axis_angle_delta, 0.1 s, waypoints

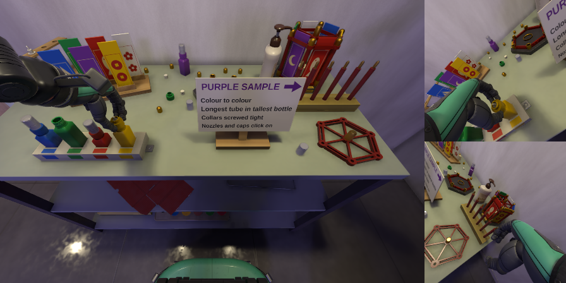R 538 -526 1051, -1 1 -100, 87 49 0, 38, tips 15 20 124, 23 73 125, 6 73 125, -10 40 66, -21 39 60. L 468 238 916, 0 0 -100, -100 6 0, 22, tips 16 -29 124, 24 -65 125, 6 -65 125, -10 -40 63, -21 -39 57. Base. Head 0 40. Camera 170 0 1219, 61 0 -79, 0 -100 0

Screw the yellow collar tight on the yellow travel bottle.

right position: 0.0 0.0 0.0; rotation: -0.90 -0.43 -0.02 0.6; gripper: 3.8; thumb: 0.0 0.1 0.0; index: 0.0 0.0 0.0; middle: 0.0 0.0 0.0; ring: 0.0 0.0 0.0; little: 0.0 0.0 -0.1
left position: -0.1 0.0 0.1; rotation: 0.00 -0.02 -1.00 25.5; gripper: 0.7; thumb: 0.1 -2.0 -0.6; index: -0.2 1.0 -0.3; middle: 0.0 0.9 -0.3; ring: 0.0 0.0 -0.3; little: 0.0 0.0 -0.2
base: 0.0 0.0 0.0
head: -0.4 -0.3
